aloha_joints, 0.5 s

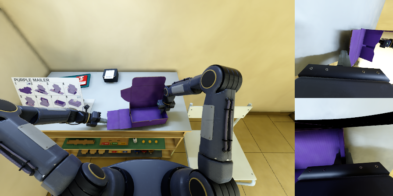R joints -9 53 -4 92 -15 39 7, 505 -109 28, -2 13 -99, 20 -97 -13, 9. L joints 49 46 15 102 25 47 -47, 423 265 35, 16 -75 -64, 13 -63 77, 0. Torso joints 572. Base. Head 0 50. Camera 50 1 741, 64 0 -77, 0 -100 0
[0.850, 0.795, 0.259, 1.772, 0.441, 0.823, -0.813, 0.00, -0.151, 0.929, -0.067, 1.600, -0.256, 0.673, 0.117, 0.08, 0.572, 0.000, 0.000, 0.000, 0.001, 0.880]

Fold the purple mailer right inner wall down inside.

[0.833, 0.767, 0.266, 1.793, 0.449, 0.820, -0.793, 0.27, -0.166, 0.931, -0.082, 1.604, -0.265, 0.671, 0.130, 0.00, 0.572, 0.000, 0.000, 0.000, 0.002, 0.877]
